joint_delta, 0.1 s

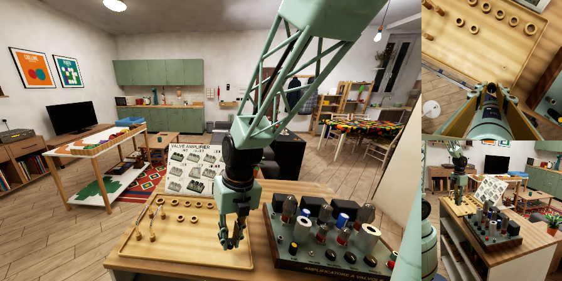R joints 0 2 144 4 33 0, 402 14 988, 2 4 -100, -5 -100 -4, 28. Torso joints 15. Base. Head -17 20. Camera 69 183 1485, 90 -27 -34, -29 -96 0

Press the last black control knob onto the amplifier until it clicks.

R554477508465524514473 B500500500
